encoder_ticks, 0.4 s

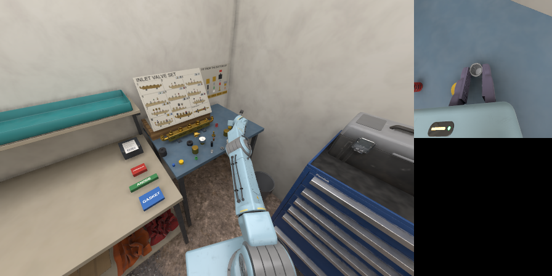R joints 9 80 -44 32 62 28 144, 893 -284 853, 77 -28 -58, -34 -94 0, 22. Torso joints 460. Head -13 38. Camera 24 165 1460, 76 -18 -62, -23 -97 0
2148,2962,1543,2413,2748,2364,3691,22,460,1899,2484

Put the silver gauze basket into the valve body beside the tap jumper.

2121,2912,1557,2469,2744,2373,3659,0,460,1899,2482
